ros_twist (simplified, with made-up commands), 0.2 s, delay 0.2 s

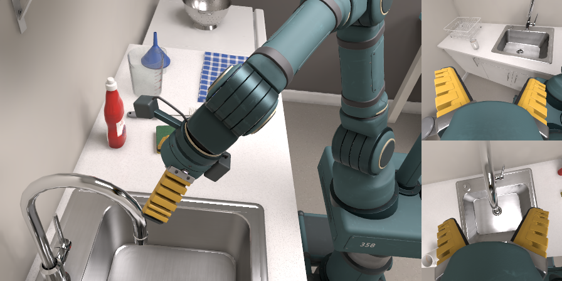R 346 -605 1280, 0 -53 -85, -100 1 0, 87. L 330 50 1322, 43 -77 -46, -90 -33 -30, 87. Camera 718 -539 1716, -74 1 -68, -6 100 8

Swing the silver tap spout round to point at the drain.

finished: true
